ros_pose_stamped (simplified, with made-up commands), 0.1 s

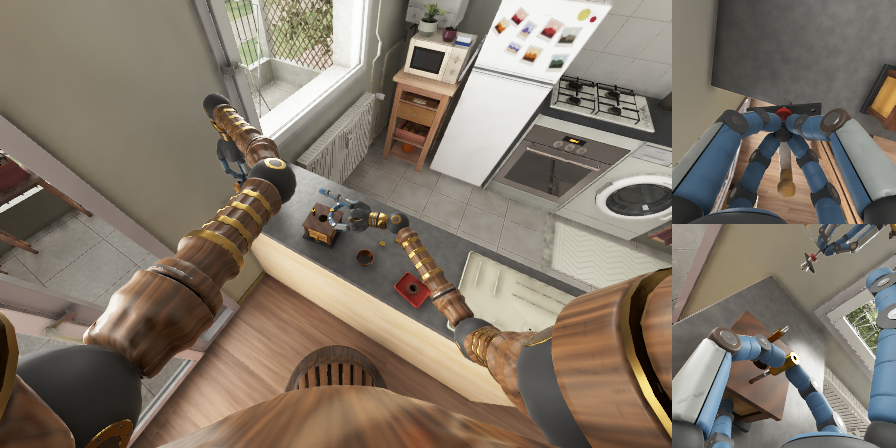R 701 -7 1081, 43 86 -29, 89 -45 1, 9, tips 0 -12 162, 121 0 174, 0 17 163, -121 0 175. L 852 343 1172, -1 0 -100, 50 -86 0, 17, tips 0 17 178, 18 -1 178, 0 -20 179, -19 0 179. Base. Camera 111 -4 1865, 56 -2 -83, -4 -100 0
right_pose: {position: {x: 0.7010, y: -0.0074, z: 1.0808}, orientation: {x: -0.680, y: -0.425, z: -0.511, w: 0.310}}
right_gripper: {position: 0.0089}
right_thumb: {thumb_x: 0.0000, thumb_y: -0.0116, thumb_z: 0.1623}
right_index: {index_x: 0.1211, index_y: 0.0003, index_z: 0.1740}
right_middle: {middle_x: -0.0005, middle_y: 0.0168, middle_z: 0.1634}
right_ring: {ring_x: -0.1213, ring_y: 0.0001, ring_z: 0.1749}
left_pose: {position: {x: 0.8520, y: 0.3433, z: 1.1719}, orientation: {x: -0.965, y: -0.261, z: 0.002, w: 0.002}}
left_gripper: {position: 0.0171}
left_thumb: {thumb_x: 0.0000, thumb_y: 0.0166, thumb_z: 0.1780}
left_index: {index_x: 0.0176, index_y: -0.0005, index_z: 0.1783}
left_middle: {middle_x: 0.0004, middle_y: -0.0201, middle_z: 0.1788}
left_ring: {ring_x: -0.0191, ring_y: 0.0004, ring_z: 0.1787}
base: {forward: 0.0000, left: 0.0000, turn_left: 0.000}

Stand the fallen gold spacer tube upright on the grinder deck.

right_pose: {position: {x: 0.7007, y: -0.0076, z: 1.0790}, orientation: {x: -0.680, y: -0.425, z: -0.510, w: 0.310}}
right_gripper: {position: 0.0000}
right_thumb: {thumb_x: 0.0000, thumb_y: -0.0080, thumb_z: 0.1595}
right_middle: {middle_x: -0.0007, middle_y: 0.0120, middle_z: 0.1604}
left_pose: {position: {x: 0.8519, y: 0.3433, z: 1.1729}, orientation: {x: -0.965, y: -0.261, z: 0.002, w: 0.002}}
left_gripper: {position: 0.0016}
left_thumb: {thumb_x: -0.0020, thumb_y: 0.0066, thumb_z: 0.1721}
left_index: {index_x: 0.0004, index_y: -0.0045, index_z: 0.1691}
left_middle: {middle_x: -0.0046, middle_y: 0.0150, middle_z: 0.1528}
left_ring: {ring_x: 0.0109, ring_y: -0.0097, ring_z: 0.1586}
